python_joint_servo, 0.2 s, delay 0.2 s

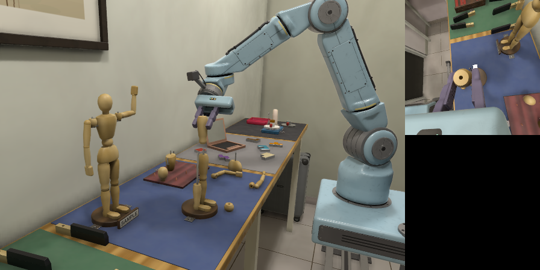R joints -32 22 -15 107 -93 -68 -96, 491 308 1065, 0 77 -64, 100 1 0, 27. Torso joints 481. Base. Camera 159 1008 1223, 40 -88 -24, -91 -42 2
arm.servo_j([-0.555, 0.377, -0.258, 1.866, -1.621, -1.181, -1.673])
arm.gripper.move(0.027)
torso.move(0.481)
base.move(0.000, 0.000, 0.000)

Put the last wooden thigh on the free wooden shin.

arm.servo_j([-0.579, 0.378, -0.256, 1.863, -1.627, -1.143, -1.685])
arm.gripper.move(0.000)
